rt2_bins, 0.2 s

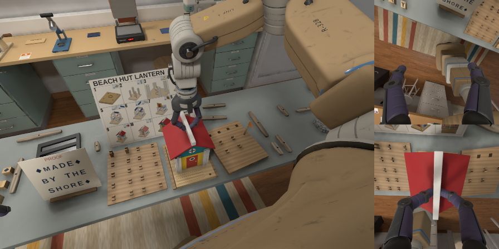R 391 -305 206, 0 -1 -100, -36 -93 1, 7, tips 0 -12 145, 0 12 146. L 342 222 345, 1 0 -100, 0 -100 0, 126, tips 0 75 146, 0 -74 147. Base. Head -38 48. Camera 61 -49 676, 53 -41 -74, -62 -79 -1

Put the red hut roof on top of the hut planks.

0 130 128 127 128 128 128 255 128 128 128 128 128 128 128 128 128 128 128 128 0 128 128 128 128 128 128 128 128 128 128 128
